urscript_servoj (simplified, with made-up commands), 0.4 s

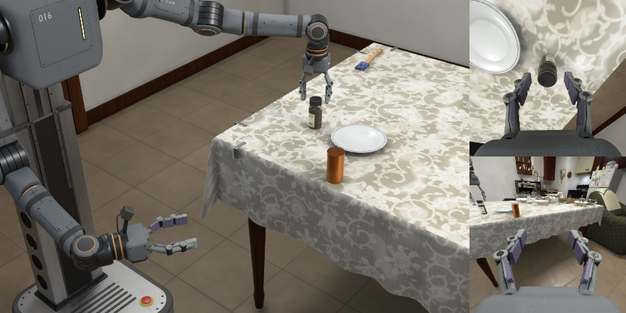R joints 11 4 64 103 -61 73, 581 -53 121, 52 85 0, 85 -52 0, 80. L joints 25 56 43 49 -86 -106, 412 679 111, 0 0 -100, -93 -36 0, 63. Torso joints 756. Camera 1486 -843 1088, -58 61 -54, 74 67 -4
right: servoj([0.1907, 0.0698, 1.1202, 1.7905, -1.0719, 1.2695])
right: rq_move(62)
left: servoj([0.4443, 0.9848, 0.7582, 0.8512, -1.4984, -1.8497])
left: rq_move(102)
set_torso([0.756])

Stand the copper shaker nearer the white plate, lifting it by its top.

right: servoj([0.1896, 0.0701, 1.1220, 1.7910, -1.0719, 1.2698])
left: servoj([0.4102, 1.0345, 0.8453, 0.9056, -1.5528, -1.8060])
